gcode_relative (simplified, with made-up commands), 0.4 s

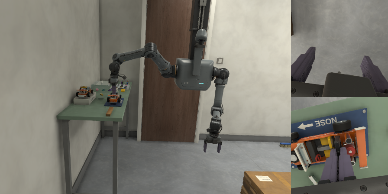R 242 -688 949, 0 0 -100, 100 5 0, 7. L 450 107 582, 0 0 -100, 0 -100 0, 94. Base. Camera 1813 -384 1325, -97 -3 -25, -4 100 5

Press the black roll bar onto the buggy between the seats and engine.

T1 G91 G1 X0.0 Y0.0 Z0.0 A-0.1 B-0.1 C0.0 S21.6
